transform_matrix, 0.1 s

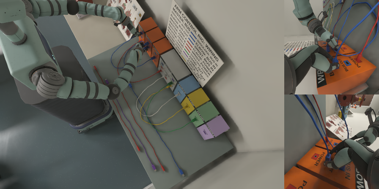R 620 -73 912, 76 1 -65, 0 100 1, 16, tips 13 19 104, 13 60 105, 5 37 62. L 622 20 961, 66 -8 -75, 7 100 -4, 4, tips 18 -28 103, 13 -50 105, 6 -38 52. Base. Camera 242 -707 2058, 16 28 -95, 88 -48 1
right matrix: -0.650 0.002 0.760 0.620 0.009 1.000 0.005 -0.073 -0.760 0.010 -0.650 0.912; gripper: 0.016; thumb: 0.013 0.019 0.104; index: 0.013 0.060 0.105; middle: 0.005 0.037 0.062
left matrix: -0.749 0.070 0.659 0.622 0.027 0.997 -0.075 0.020 -0.662 -0.039 -0.749 0.961; gripper: 0.004; thumb: 0.018 -0.028 0.103; index: 0.013 -0.050 0.105; middle: 0.006 -0.038 0.052
base: 0.000 0.000 0.000

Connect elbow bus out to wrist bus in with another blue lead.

right matrix: -0.652 0.002 0.758 0.622 0.009 1.000 0.005 -0.072 -0.758 0.010 -0.652 0.911; index: 0.013 0.059 0.105; middle: 0.006 0.036 0.061
left matrix: -0.751 0.035 0.659 0.621 -0.025 0.996 -0.081 0.018 -0.660 -0.078 -0.748 0.959; gripper: 0.000; thumb: 0.018 -0.058 0.089; index: 0.020 -0.019 0.087
